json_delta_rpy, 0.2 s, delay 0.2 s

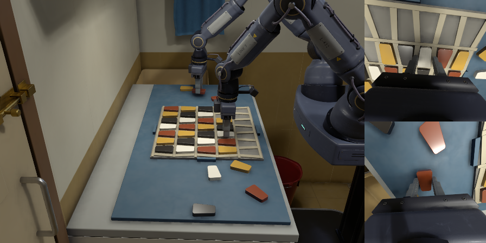R 543 -317 43, 0 0 -100, 21 98 0, 35. L 444 56 46, 0 0 -100, -1 100 0, 40. Base. Camera 533 1101 650, 5 -88 -48, -100 -5 -2

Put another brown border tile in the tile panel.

{"right": {"position": {"x": -18.1, "y": 41.9, "z": 4.8}, "rotation": {"roll": 0.0, "pitch": 0.0, "yaw": 2.1}, "grip": 0.01}, "left": {"position": {"x": 10.0, "y": 39.8, "z": 3.3}, "rotation": {"roll": 0.0, "pitch": 0.0, "yaw": 18.3}}}
